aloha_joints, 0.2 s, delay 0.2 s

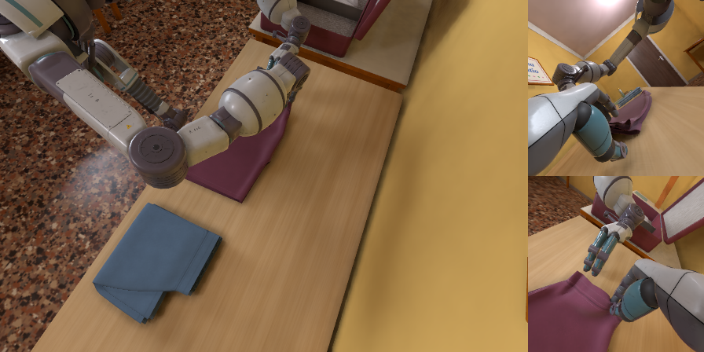R joints 113 20 -91 92 93 -59 -19, 680 158 887, -1 -13 -99, 1 99 -13, 0, tips 20 49 154, 26 69 155, 5 65 155. L joints 66 70 -57 101 155 -59 -104, 586 243 854, 5 -67 -74, 4 75 -66, 60, tips 21 -18 153, 30 -98 154, 6 -98 155. Torso joints 407. Base. Camera 840 -507 1699, -12 39 -91, 91 41 5
[1.160, 1.214, -0.992, 1.758, 2.708, -1.033, -1.809, 0.50, 0.021, -0.018, 0.153, 0.030, -0.098, 0.154, 0.006, -0.098, 0.155, 1.967, 0.341, -1.590, 1.608, 1.625, -1.030, -0.339, 0.00, 0.020, 0.049, 0.154, 0.026, 0.069, 0.155, 0.005, 0.065, 0.155, 0.407, 0.000, 0.000, 0.000]

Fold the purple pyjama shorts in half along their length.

[1.078, 1.193, -0.886, 1.798, 2.651, -0.992, -1.862, 0.51, 0.021, -0.018, 0.153, 0.030, -0.099, 0.154, 0.006, -0.099, 0.155, 1.968, 0.341, -1.590, 1.609, 1.625, -1.031, -0.338, 0.00, 0.026, 0.087, 0.135, 0.029, 0.045, 0.144, 0.007, 0.052, 0.148, 0.406, 0.000, 0.000, 0.000]
